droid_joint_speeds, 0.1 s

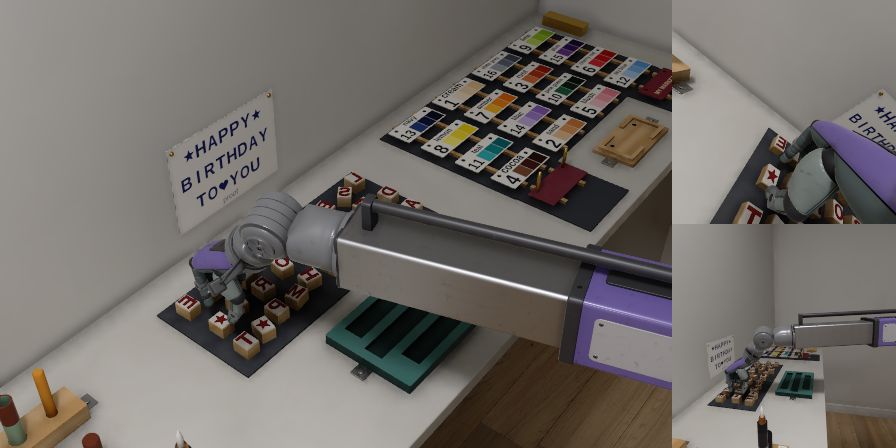R joints -23 88 245 -13 -53 22, 825 314 854, 0 0 -100, 100 10 0, 18, tips 15 22 122, 15 73 123, 7 37 87, -8 31 78, -18 32 71. Torso joints 584. Base. Camera 38 776 1743, 58 -51 -64, -67 -74 -2

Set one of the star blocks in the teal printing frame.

[0.03, -0.09, -0.014, 0.13, 0.22, -0.31, 0.80, 0.000, 0.000, 0.000, 0.000, 0.000, 0.000, 0.000, 0.000, 0.000, 0.000, 0.000, 0.000, 0.000, 0.000, 0.000, 0.000, 0.000, 0.000, 0.00]
